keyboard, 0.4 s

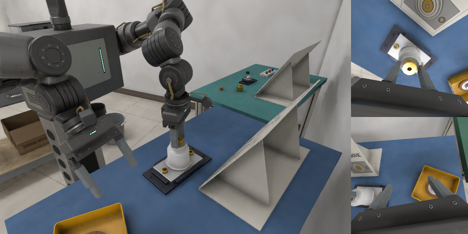R -141 342 337, 51 80 -33, -54 0 -84, 94. L -3 391 536, 0 100 0, -37 0 -93, 46. Base. Camera 510, -1 50 87, 100 3 0

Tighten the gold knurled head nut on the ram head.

L> s1 q45
